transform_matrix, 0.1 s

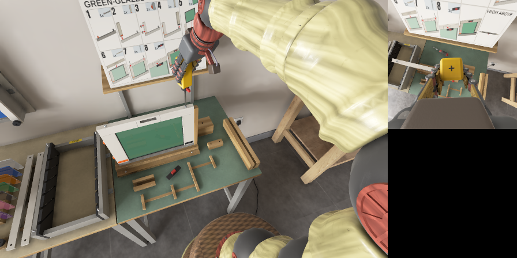R 578 18 484, 50 15 -85, 27 -96 -1, 41. Base. Head -19 52. Camera 45 167 870, 59 -20 -78, -32 -95 0
matrix: 0.824 0.269 0.499 0.578 0.225 -0.963 0.147 0.018 0.520 -0.008 -0.854 0.484; gripper: 0.041
base: 0.000 0.000 0.000
head: -0.330 0.900

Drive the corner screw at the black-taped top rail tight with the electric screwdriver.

matrix: 0.818 0.294 0.494 0.578 0.247 -0.956 0.159 0.019 0.519 -0.008 -0.855 0.485; gripper: 0.032
